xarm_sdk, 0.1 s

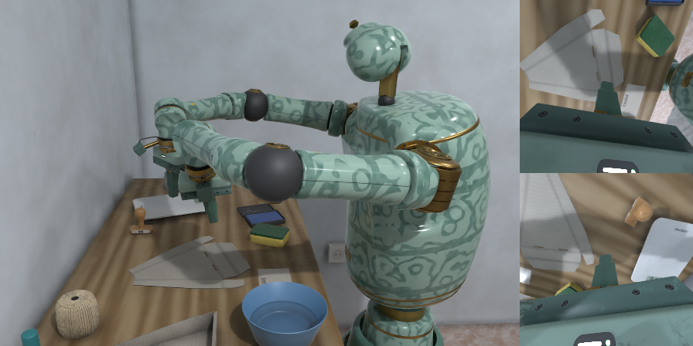R 610 -116 986, 2 -2 -100, 67 -74 3, 0. L 494 47 988, -14 -24 -96, -99 1 14, 0. Base. Camera 426 1004 1426, -4 -94 -33, -100 4 1
right.set_servo_cartesian([609.9, -116.2, 985.7, 178.3, 0.0, 42.4])
right.set_gripper_position(0)
left.set_servo_cartesian([493.9, 47.5, 987.6, 171.6, -13.7, -88.7])
left.set_gripper_position(0)
base.move(0.0, 0.0, 0.0)

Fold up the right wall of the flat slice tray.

right.set_servo_cartesian([610.2, -97.2, 954.0, 178.1, -0.2, 42.4])
left.set_servo_cartesian([499.7, 45.6, 954.9, 170.0, -16.5, -69.7])
